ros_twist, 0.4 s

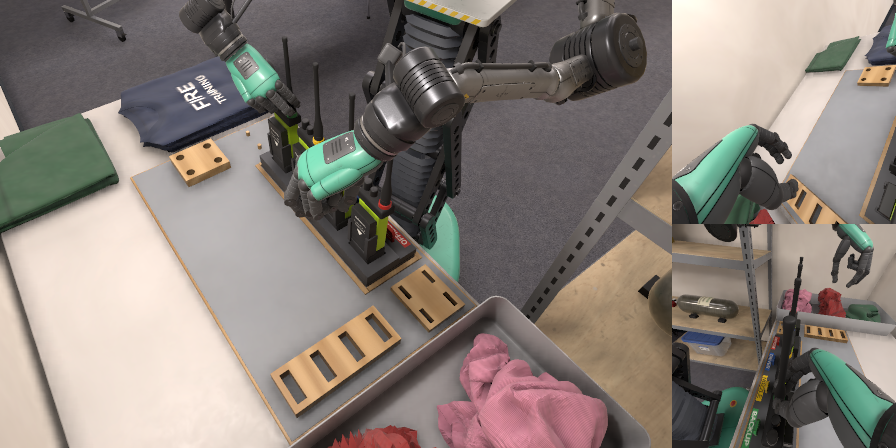R 365 -99 227, -48 16 -86, 42 90 -6, 11, tips 14 33 124, 24 58 125, 6 59 125, -10 40 61, -21 40 55. L 582 177 312, -1 -2 -100, -70 71 -1, 30, tips 15 -24 124, 24 -69 126, 7 -69 125, -10 -40 66, -22 -39 59. Base. Camera 888 441 786, -48 -39 -79, -63 78 0

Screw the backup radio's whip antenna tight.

right_twist: {linear: {x: -0.004, y: -0.007, z: 0.000}, angular: {x: 0.00, y: -0.02, z: -1.40}}
right_gripper: {position: 0.000}
right_thumb: {thumb_x: 0.003, thumb_y: 0.015, thumb_z: -0.008}
right_index: {index_x: -0.003, index_y: -0.009, index_z: -0.003}
right_middle: {middle_x: 0.000, middle_y: -0.009, middle_z: -0.005}
right_ring: {ring_x: 0.000, ring_y: 0.002, ring_z: -0.008}
right_little: {little_x: -0.002, little_y: 0.003, little_z: -0.006}
left_twist: {linear: {x: 0.000, y: 0.000, z: 0.000}, angular: {x: 0.00, y: 0.00, z: 0.00}}
left_gripper: {position: 0.030}
left_thumb: {thumb_x: 0.000, thumb_y: 0.000, thumb_z: 0.000}
left_index: {index_x: 0.000, index_y: 0.000, index_z: 0.000}
left_middle: {middle_x: 0.000, middle_y: 0.000, middle_z: 0.000}
left_ring: {ring_x: 0.000, ring_y: 0.000, ring_z: 0.000}
left_little: {little_x: 0.000, little_y: 0.000, little_z: 0.000}
cmd_vel: {linear: {x: 0.000, y: 0.000}, angular: {z: 0.000}}
